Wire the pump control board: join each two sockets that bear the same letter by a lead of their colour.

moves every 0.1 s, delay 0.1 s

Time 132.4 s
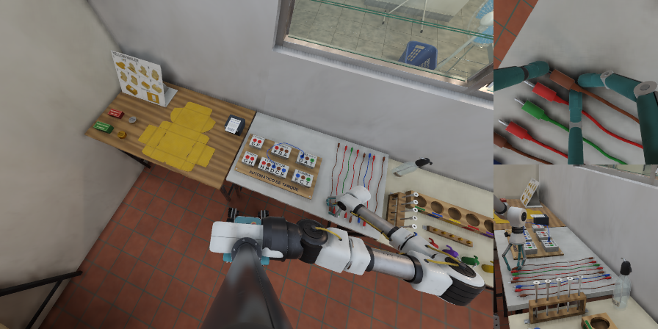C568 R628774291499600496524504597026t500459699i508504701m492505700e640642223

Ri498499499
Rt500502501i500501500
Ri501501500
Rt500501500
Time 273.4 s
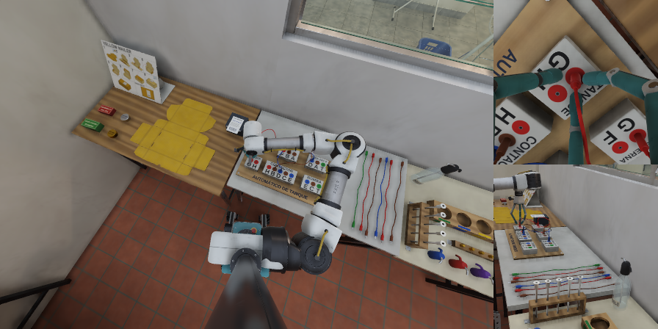C569 R503732353500600501512499599024t500476700i513508699m487508700e589641324

R499497499t500496500
R499493499t500495500e501505499
R499486499t500495500e502505498
R499479499t500495500e502502497
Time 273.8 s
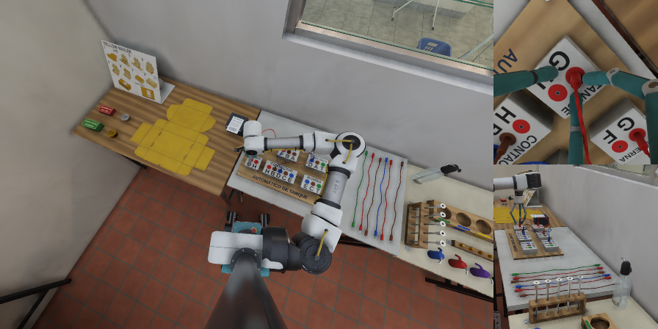C569 R503732354500600501512499599028t500469700i513508699m487508700e589642324

R499474499t500495500e502498496
R499469500t500495500e502493495
R499467499t500495500e501489495
R498469499t500496500e500486495
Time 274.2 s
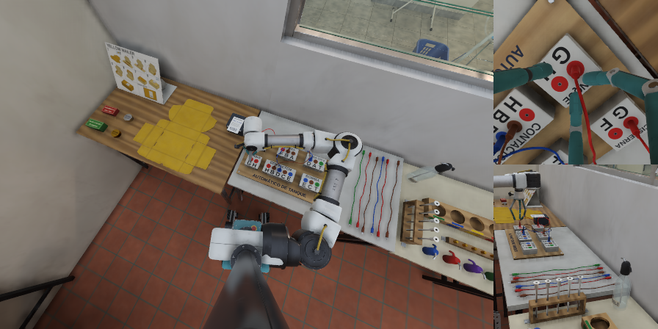C569 R503730358500600501512499599032t500463700i513508699m487508700e590648328

R498469499e500485496
R499474499e499485496
R499473499e500485496
R499472499e500483496
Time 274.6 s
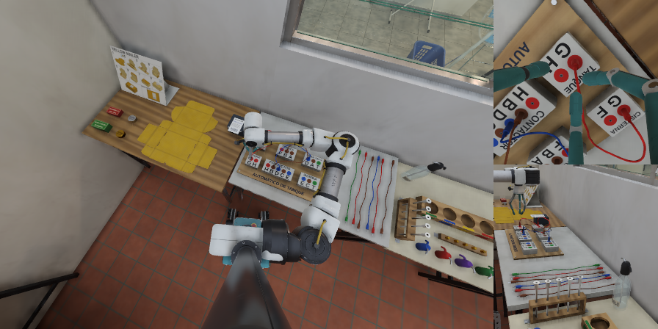C569 R503729362500600501512499599034t500460700i513508699m487508700e590651331

R499470499e500482497
R499473499e500485497
R499474499e501485497
R499473499e499483498
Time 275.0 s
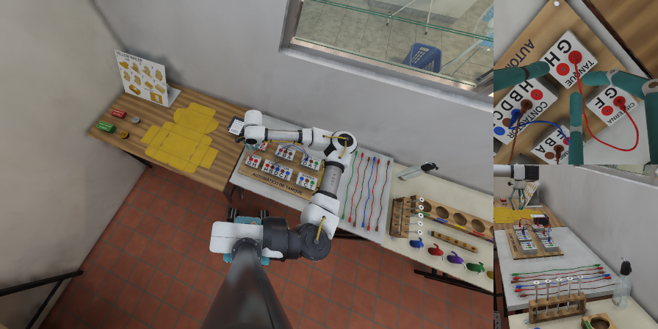C568 R504729365500600501512499599034t500460700i513508699m487508700e590654333

R499472499e500483498
R499473499e500485498
R499473499e500486498
R499471499e500484498
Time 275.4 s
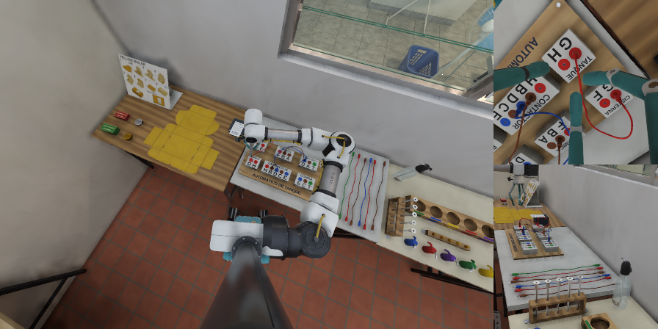C568 R504730367500600501512499599034t500460700i513508699m487508700e590658334

R499470499e500484498
R499470499e500485498
R498472499e499487498
R499478499e499491498
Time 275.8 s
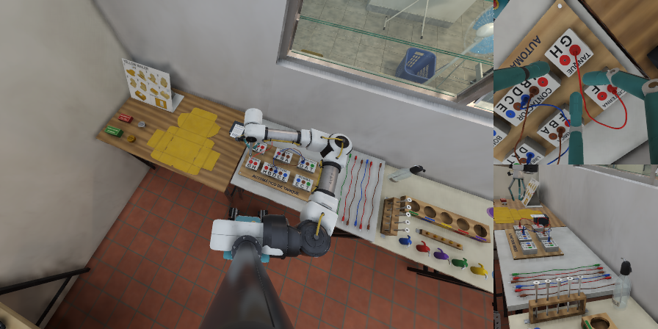C568 R504730368499600501512499599034t500460700i513508699m487508700e589662334

R499484499e499498498
Re499504498
hold
hold
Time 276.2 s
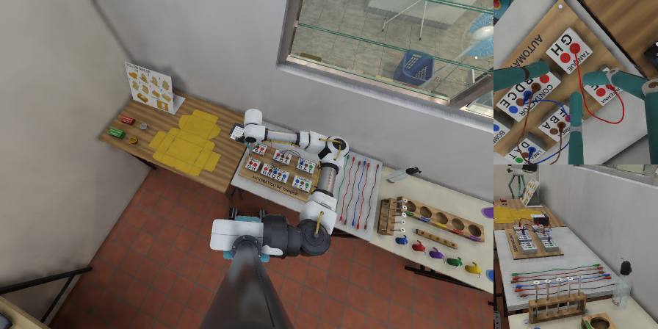C568 R504732368500600501512499599034t500460700i513508699m487508700e589666334

hold
R500498498
R509499492
R521501485500501500500
R536503476
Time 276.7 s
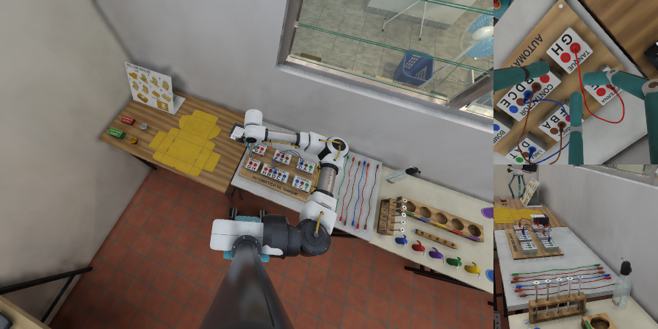C569 R505732368500600501512499599034t500460700i513508699m487508700e590667333

R546505469500502500500
R554506465499503500500
R559506465499503499500
R563506469499503499500
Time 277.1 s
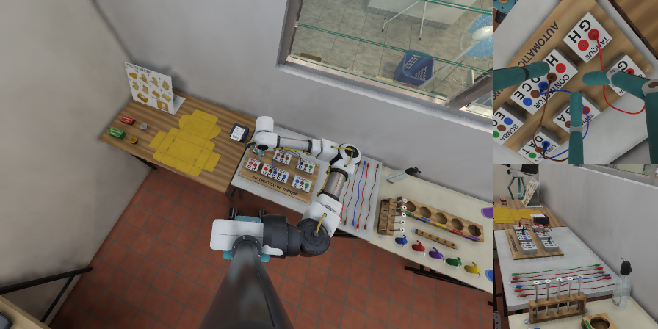C568 R518734359499600501514499599034t500460700i513508699m487508700e604668325

R565507474499503499500
R567508479499504500500
R568507482499504500500e546492441
R568507481499504500500e543488438
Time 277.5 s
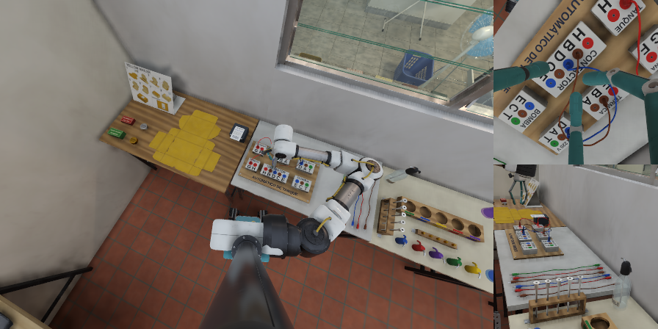C568 R540737351499600500518500598034t500460700i513508699m487508700e621668308

R568506480499503499500
R566506477499503499500
R565506474499503499500
R564506470
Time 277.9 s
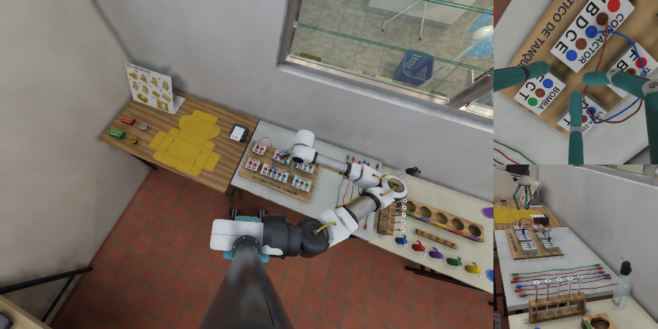C568 R562739345499600499521501598034t500460700i513508699m487508700e634665289

R563505467500503500500
R562505464500503500500
R561505463499503499500
R560505461499503499500
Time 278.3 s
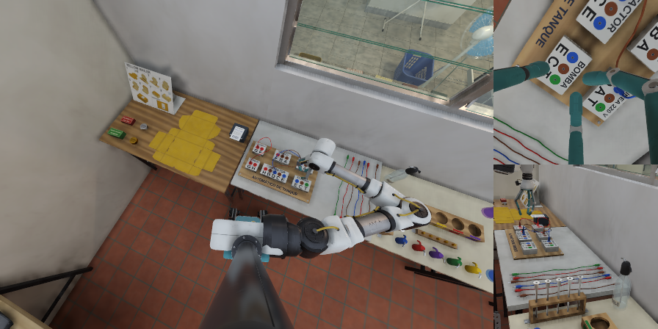C568 R583742335499600499525501597034t500460700i513508699m487508700e641660266

R559505460
R558505458500503500500
R557505456500503500500
R555505454499503499500e492477437
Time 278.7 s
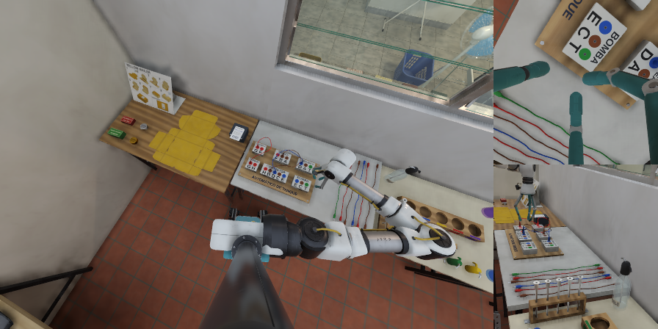C568 R603744323499600498528502596034t500460700i513508699m487508700e643652244

R552505451499503499500
R548507449499503500500
R545511446499503500500
R542517445499503500500
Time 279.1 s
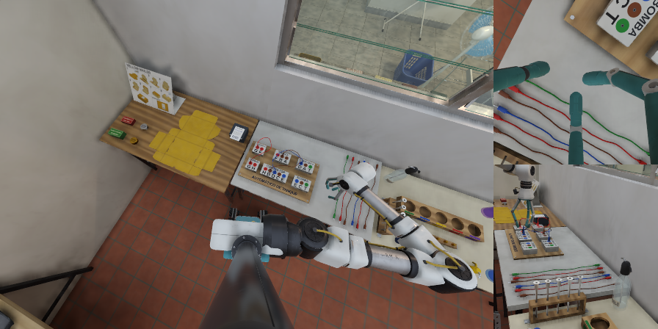C568 R621747308499600498531503595034t500460700i513508699m487508700e640645224

R539523446500503499500
R536533451500504499500e488489476
R534542458499504499500e495497490
R530552467499503500500e502506503
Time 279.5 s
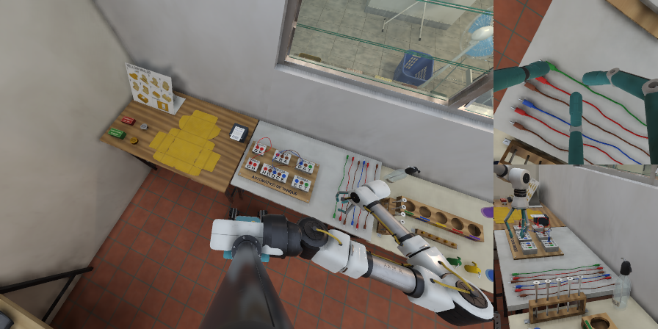C568 R635755291499600497534503594034t500460700i513508699m487508700e634638212

R525559476499503500500
R518563485
R511563491500502499500
R505555496
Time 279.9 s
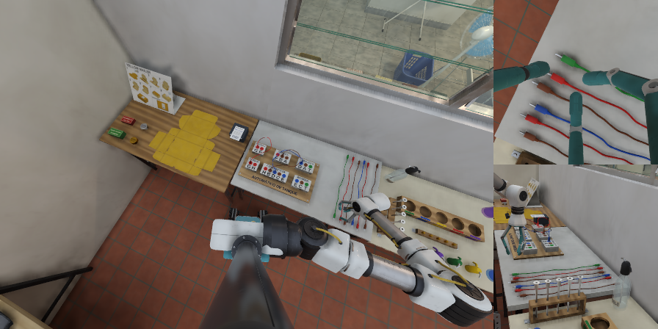C568 R644773282498600496538504592034t500460700i513508699m487508700e636640215

R501545498
R499528499
hold
R498504499500500500500
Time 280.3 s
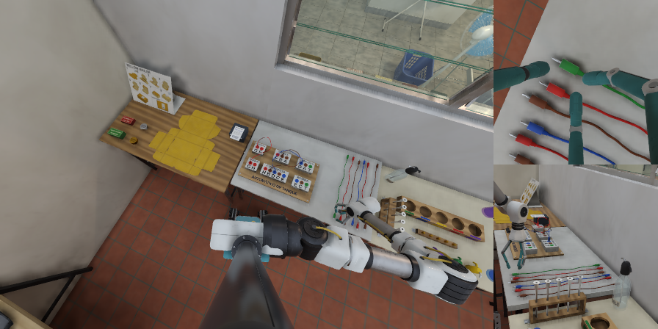C568 R646790281499600496539504592034t500460700i513508699m487508700e639645224

hold
R498498500
hold
R498501501
R498507502
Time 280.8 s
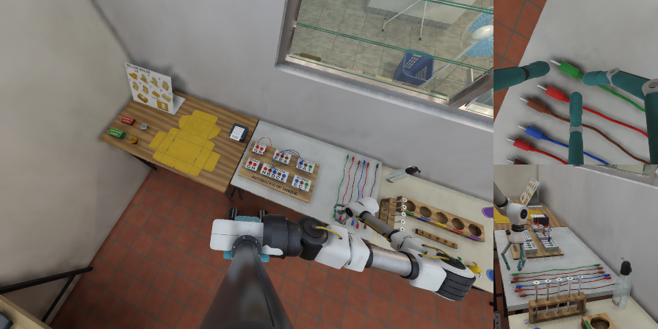C568 R645791281499600496539504592034t500460700i513508699m487508700e639646225

R498513502
R499516502
R498516502
R499513501
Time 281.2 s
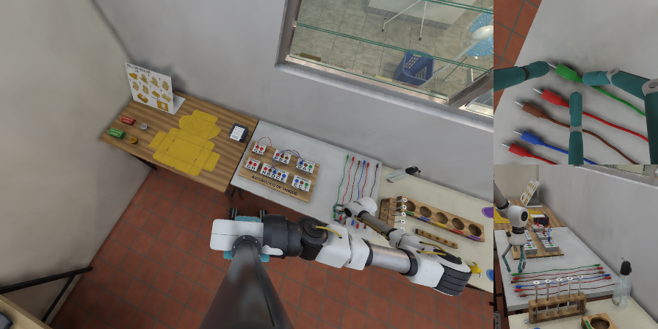C568 R645795282499600496539504592034t500460700i513508699m487508700e640648228

R498509500
hold
Rt500500499
hold
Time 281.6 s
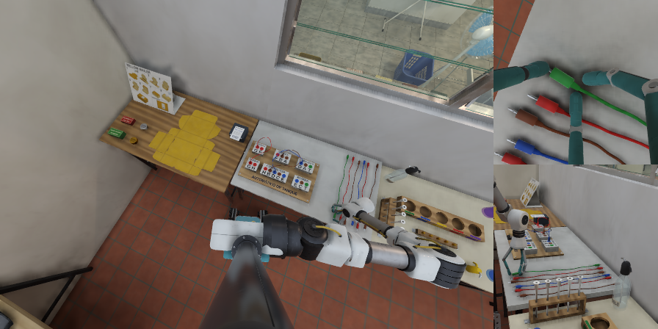C568 R645799282499600496539504592035t500460700i513508699m487508700e641650231

R499499499
Rt500501500
Ri497498501m503498500
Rt500501501
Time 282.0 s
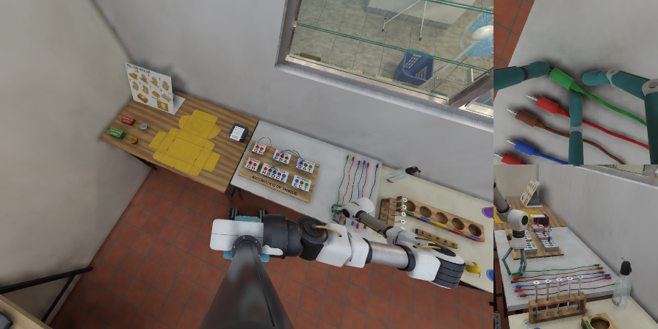C568 R645799282499600496539504592034t500460699i513508699m487508700e641650231

Rm504498500
Rt500500501i496497500m504497500
Ri496497500m504497500
Ri496498500
